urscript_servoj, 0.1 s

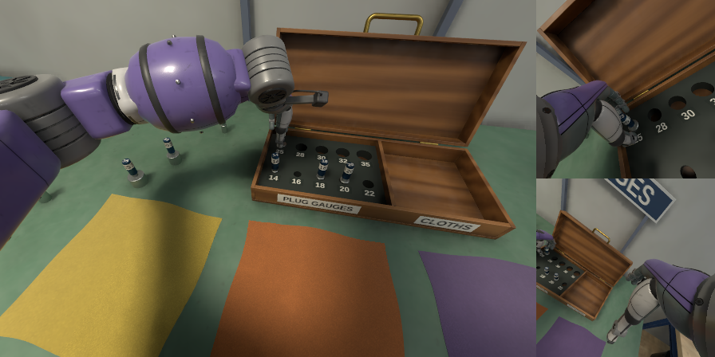R joints 45 118 29 102 -64 87 -156, 390 -352 403, 0 0 -100, 100 0 0, 96, tips 15 -12 123, 21 106 124, 4 106 125, -13 107 122. L joints 113 29 -82 98 47 -80 70, 608 44 61, 4 -1 -100, -100 0 -4, 43, tips 15 -18 124, 21 -76 126, 4 -75 126, -13 -76 122. Torso joints 359. Base. Head 9 49. Camera 184 12 386, 65 10 -75, 15 -99 0
servoj([0.7805, 2.0682, 0.5066, 1.7771, -1.1190, 1.5211, -2.7221]) # right
rq_move(0) # right
set_thumb([0.015, -0.012, 0.123]) # right
set_index([0.021, 0.106, 0.124]) # right
set_middle([0.004, 0.106, 0.125]) # right
set_ring([-0.013, 0.107, 0.122]) # right
servoj([1.9649, 0.5019, -1.4291, 1.7071, 0.8147, -1.3932, 1.2262]) # left
rq_move(142) # left
set_thumb([0.015, -0.018, 0.124]) # left
set_index([0.021, -0.076, 0.126]) # left
set_middle([0.004, -0.075, 0.126]) # left
set_ring([-0.013, -0.076, 0.122]) # left
set_torso([0.359])
set_base([0.000, 0.000, 0.0000])
set_head([0.1514, 0.8496])

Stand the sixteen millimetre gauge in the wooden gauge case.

servoj([1.9764, 0.5015, -1.4191, 1.7089, 0.8277, -1.4060, 1.2193]) # left
set_ring([-0.013, -0.075, 0.122]) # left
